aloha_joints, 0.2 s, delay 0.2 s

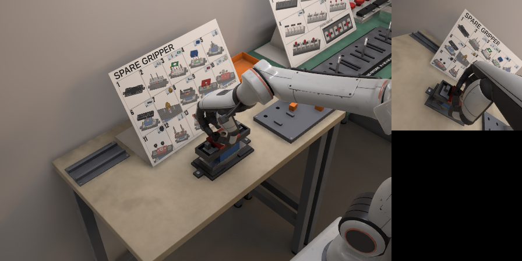R joints -12 -21 126 -22 45 4, 504 87 94, 1 0 -100, 100 2 1, 14, tips 24 41 154, 25 90 156, 9 63 99, -14 59 88, -30 58 79. Torso joints 345. Base. Camera -168 690 942, 58 -46 -67, -65 -76 -4
[-0.201, -0.372, 2.196, -0.381, 0.789, 0.074, 0.10, 0.024, 0.041, 0.154, 0.025, 0.090, 0.156, 0.009, 0.063, 0.099, -0.014, 0.059, 0.088, -0.030, 0.058, 0.079, 0.345, 0.000, 0.000, 0.000]

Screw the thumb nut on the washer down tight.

[-0.201, -0.372, 2.196, -0.383, 0.788, 0.075, 0.05, 0.007, 0.046, 0.154, 0.041, 0.085, 0.156, 0.009, 0.063, 0.098, -0.014, 0.058, 0.088, -0.030, 0.058, 0.079, 0.345, 0.000, 0.000, 0.000]
